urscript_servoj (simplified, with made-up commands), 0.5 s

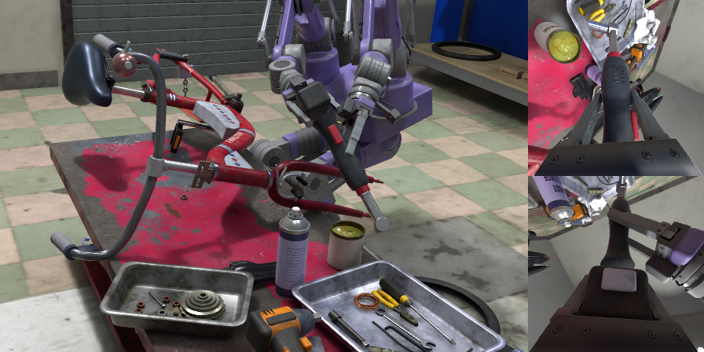R joints -46 50 102 88 29 -78, 499 535 347, 26 96 -8, -87 27 41, 62. L joints 42 17 120 27 28 -81, 485 602 270, 67 44 -60, 15 71 69, 53. Torso joints 23. Camera 1435 1598 815, -54 -74 -40, -82 57 6
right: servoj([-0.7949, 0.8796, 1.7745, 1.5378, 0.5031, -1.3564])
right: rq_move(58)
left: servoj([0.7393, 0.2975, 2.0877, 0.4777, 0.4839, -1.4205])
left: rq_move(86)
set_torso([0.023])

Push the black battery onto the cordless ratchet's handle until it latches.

right: servoj([-0.7631, 0.9778, 1.6837, 1.5005, 0.6247, -1.2443])
right: rq_move(90)
left: servoj([0.7395, 0.2920, 2.0870, 0.4788, 0.4793, -1.4232])
left: rq_move(116)
